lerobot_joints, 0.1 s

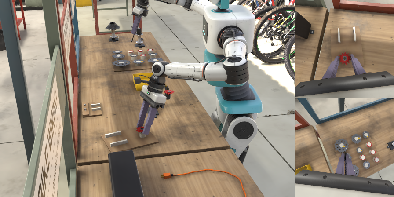R joints 101 68 -83 94 -100 94 -136, 527 -443 215, 32 -13 -94, -35 -94 2, 4. L joints 79 85 -89 118 -114 73 65, 433 447 46, 30 16 -94, 48 -88 0, 48. Torso joints 376. Base. Camera 346 1775 799, 4 -91 -42, -100 -4 -2
{"right_j1.pos": 101.3, "right_j2.pos": 68.2, "right_j3.pos": -83.1, "right_j4.pos": 94.2, "right_j5.pos": -99.6, "right_j6.pos": 93.5, "right_j7.pos": -135.6, "right_grip.pos": 3, "left_j1.pos": 79.3, "left_j2.pos": 85.4, "left_j3.pos": -88.8, "left_j4.pos": 117.8, "left_j5.pos": -113.6, "left_j6.pos": 72.9, "left_j7.pos": 65.2, "left_grip.pos": 37, "t1.pos": 375.7, "forward.pos": 0.0, "left.pos": 0.0, "turn_left.pos": 0.0}

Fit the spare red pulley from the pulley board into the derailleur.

{"right_j1.pos": 101.3, "right_j2.pos": 68.2, "right_j3.pos": -83.1, "right_j4.pos": 94.2, "right_j5.pos": -99.6, "right_j6.pos": 93.5, "right_j7.pos": -135.6, "right_grip.pos": 0, "left_j1.pos": 82.7, "left_j2.pos": 85.3, "left_j3.pos": -84.6, "left_j4.pos": 120.0, "left_j5.pos": -109.2, "left_j6.pos": 79.2, "left_j7.pos": 62.2, "left_grip.pos": 29, "t1.pos": 375.7, "forward.pos": 0.0, "left.pos": 0.0, "turn_left.pos": 0.0}
